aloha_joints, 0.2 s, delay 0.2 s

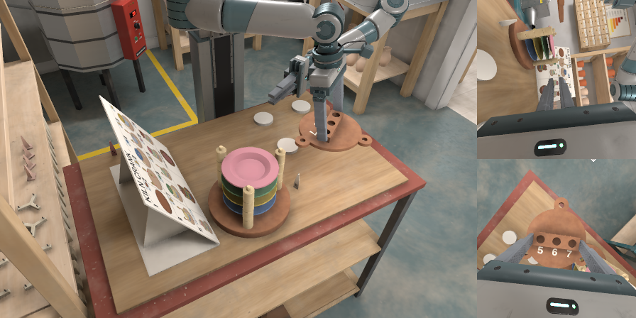R joints 99 17 -95 64 -84 79 14, 788 -74 1061, 17 12 -98, 56 -83 0, 116. L joints 74 33 -109 119 128 28 30, 557 -105 1005, 40 -91 -6, 2 -5 100, 14. Torso joints 733. Base. Camera 1323 -612 1640, -64 32 -70, 45 89 -1
[1.291, 0.581, -1.902, 2.072, 2.233, 0.495, 0.527, 0.11, 1.721, 0.290, -1.666, 1.123, -1.468, 1.378, 0.241, 0.90, 0.733, 0.000, 0.000, 0.000]

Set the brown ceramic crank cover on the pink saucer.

[1.291, 0.581, -1.902, 2.072, 2.234, 0.496, 0.526, 0.11, 1.747, 0.432, -1.601, 1.088, -1.388, 1.484, -0.289, 0.83, 0.733, 0.000, 0.000, 0.000]
